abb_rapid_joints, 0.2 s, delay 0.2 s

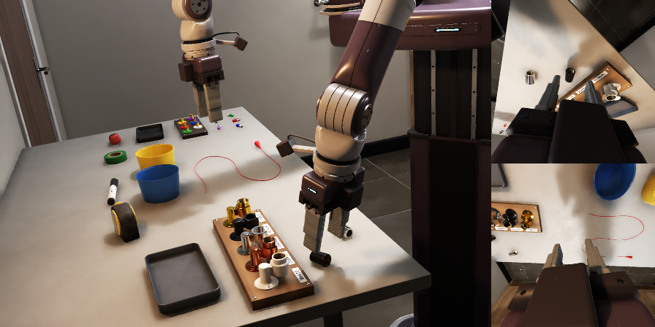R joints 22 25 38 88 0 29 1, 417 -336 1096, 0 1 -100, -40 -92 0, 46. L joints -13 83 1 56 22 41 76, 562 14 959, -3 -24 -97, 98 -17 1, 49. Torso joints 935. Camera 1222 435 1394, -71 -61 -35, -61 78 -13
T_ROB_R: MoveAbsJ [22.3,25.4,37.8,88.2,0.4,28.9,0.7], vmax, fine, tool0;
T_ROB_R: g_MoveTo 45.7;
T_ROB_L: MoveAbsJ [-13.2,82.8,0.8,56.0,21.9,40.9,76.3], vmax, fine, tool0;
T_ROB_L: g_MoveTo 49.0;
Set_torso [934.5];

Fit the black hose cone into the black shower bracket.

T_ROB_R: MoveAbsJ [22.7,25.4,38.0,88.3,0.4,28.5,0.5], vmax, fine, tool0;
T_ROB_L: MoveAbsJ [-13.2,82.7,0.9,56.1,22.0,40.7,76.3], vmax, fine, tool0;
